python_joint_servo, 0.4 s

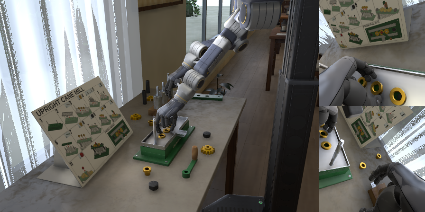R joints 86 46 -124 117 20 -53 28, 377 -145 132, 0 1 -100, 91 42 1, 61, tips 15 9 124, 23 85 126, 6 85 125, -10 40 66, -21 39 59. L joints -81 74 139 96 -32 -9 -32, 401 100 67, 3 -2 -100, -87 -50 -2, 36, tips 15 -22 124, 24 -73 126, 6 -74 125, -10 -40 64, -22 -39 56. Torso joints 678. Base. Camera 241 1200 622, 15 -91 -37, -99 -15 -3
right.servo_j([1.494, 0.796, -2.167, 2.035, 0.350, -0.928, 0.482])
right.gripper.move(0.061)
right.move_thumb(0.015, 0.009, 0.124)
right.move_index(0.023, 0.085, 0.126)
right.move_middle(0.006, 0.085, 0.125)
right.move_ring(-0.010, 0.040, 0.066)
right.move_little(-0.021, 0.039, 0.059)
left.servo_j([-1.407, 1.300, 2.428, 1.684, -0.553, -0.162, -0.558])
left.gripper.move(0.036)
left.move_thumb(0.015, -0.022, 0.124)
left.move_index(0.024, -0.073, 0.126)
left.move_middle(0.006, -0.074, 0.125)
left.move_ring(-0.010, -0.040, 0.064)
left.move_little(-0.022, -0.039, 0.056)
torso.move(0.678)
base.move(0.000, 0.000, 0.000)

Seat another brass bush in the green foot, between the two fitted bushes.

right.servo_j([1.489, 0.814, -2.136, 2.041, 0.383, -0.936, 0.476])
right.move_thumb(0.015, 0.008, 0.124)
left.servo_j([-1.412, 1.323, 2.427, 1.706, -0.562, -0.165, -0.564])
left.gripper.move(0.044)
left.move_thumb(0.016, -0.014, 0.125)
left.move_index(0.024, -0.072, 0.125)
left.move_middle(0.006, -0.073, 0.125)
left.move_ring(-0.010, -0.040, 0.066)
left.move_little(-0.021, -0.039, 0.059)
